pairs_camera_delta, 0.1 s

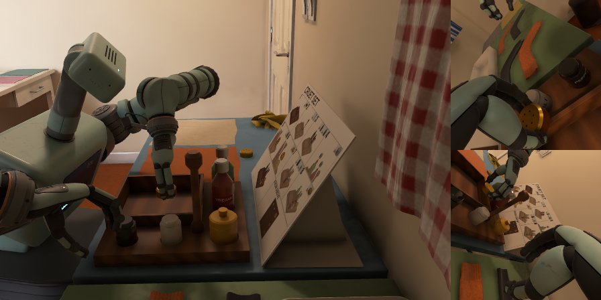R -180 122 544, 42 81 41, 62 -58 52, 40, tips 13 13 104, 18 66 105, 4 65 105. L -125 82 808, 7 92 39, -20 -37 91, 36, tips 13 -13 104, 18 -62 105, 3 -61 105. Base. Camera 482, -2 -93 -37

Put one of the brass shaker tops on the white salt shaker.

R: position x=+0 y=+0 z=+0 rotation rx=+0.0 ry=+0.0 rz=-0.1 grip=-1 thumb thumb_x=+0 thumb_y=+0 thumb_z=+0 index index_x=+0 index_y=+0 index_z=+0 middle middle_x=+0 middle_y=+0 middle_z=+0 | L: position x=+1 y=+12 z=-29 rotation rx=-0.4 ry=-5.5 rz=-2.5 grip=-15 thumb thumb_x=+1 thumb_y=-14 thumb_z=-3 index index_x=+0 index_y=+9 index_z=-2 middle middle_x=+0 middle_y=+6 middle_z=-2 | base forward=+0 left=+0 turn_left=+0.0
